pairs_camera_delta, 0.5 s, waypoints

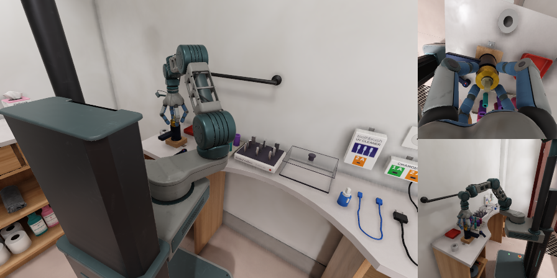R -186 -100 1055, -1 88 47, 92 -17 35, 57, tips 0 -38 157, 38 0 157, 0 38 157, -38 0 158. Base. Camera 1351, 1 -88 -47

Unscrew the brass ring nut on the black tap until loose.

position x=-1 y=-1 z=+0 rotation rx=-0.4 ry=+24.0 rz=+12.7 grip=-1 thumb thumb_x=+0 thumb_y=+1 thumb_z=+0 index index_x=+0 index_y=+0 index_z=+0 middle middle_x=+0 middle_y=+0 middle_z=+0 ring ring_x=+0 ring_y=+0 ring_z=+0 | base forward=+0 left=+0 turn_left=+0.0
